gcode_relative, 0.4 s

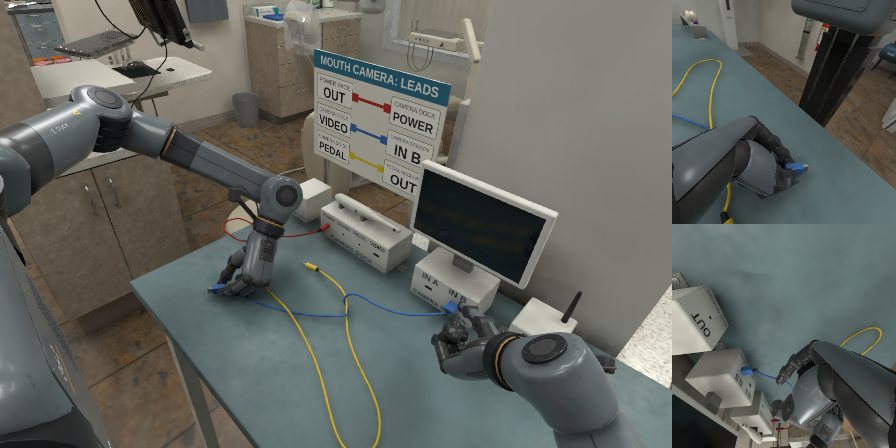R 582 -173 120, 62 77 -11, -31 12 -94, 10, tips 16 28 123, 25 66 125, 6 44 75, -13 40 66. L 387 221 15, -53 44 -73, 36 89 27, 0, tips 21 -33 124, 24 -54 125, 6 -43 66, -13 -40 58. Base. Camera 161 -329 586, 56 58 -59, 74 -67 3

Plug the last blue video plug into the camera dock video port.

T2 G91 G1 X6.6 Y-4.9 Z33.9 A0.5 B-0.4 C-1.5 S0.0
